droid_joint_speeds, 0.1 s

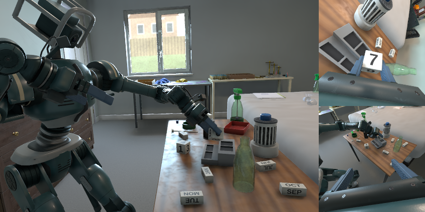R joints 42 48 -2 124 -74 90 -21, 383 -172 309, 23 81 -55, 97 -21 9, 110. L joints 61 47 -64 107 31 -75 -73, 590 225 118, 73 7 -68, 54 -67 51, 44. Torso joints 308. Base. Camera 802 -580 401, -48 85 -20, 88 48 -5

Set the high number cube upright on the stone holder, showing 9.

[0.00, 0.00, 0.00, 0.00, 0.00, 0.00, 0.00, 0.00, 0.27, -0.01, -0.41, -0.24, -0.20, 0.14, -1.20, 0.69, 0.000, 0.000, 0.000, 0.00]
